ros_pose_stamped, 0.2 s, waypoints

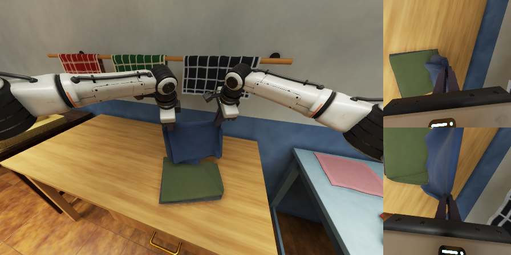R 680 -119 1088, 48 7 -87, 86 13 49, 6. L 646 94 1087, 48 8 -87, 86 13 49, 7. Base. Head 0 32. Camera 160 0 1387, 85 0 -53, 0 -100 0
right_pose: {position: {x: 0.6795, y: -0.1193, z: 1.0878}, orientation: {x: 0.631, y: 0.733, z: 0.190, w: 0.167}}
right_gripper: {position: 0.0063}
left_pose: {position: {x: 0.6461, y: 0.0945, z: 1.0869}, orientation: {x: 0.630, y: 0.734, z: 0.192, w: 0.164}}
left_gripper: {position: 0.0068}
base: {forward: 0.0000, left: 0.0000, turn_left: 0.000}
head: {pan: -0.002, tilt: 0.559}

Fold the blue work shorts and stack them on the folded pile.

right_pose: {position: {x: 0.7016, y: -0.1105, z: 1.0872}, orientation: {x: 0.627, y: 0.721, z: 0.223, w: 0.194}}
right_gripper: {position: 0.0061}
left_pose: {position: {x: 0.6703, y: 0.1044, z: 1.0864}, orientation: {x: 0.626, y: 0.723, z: 0.219, w: 0.191}}
left_gripper: {position: 0.0049}
base: {forward: 0.0002, left: 0.0000, turn_left: 0.000}
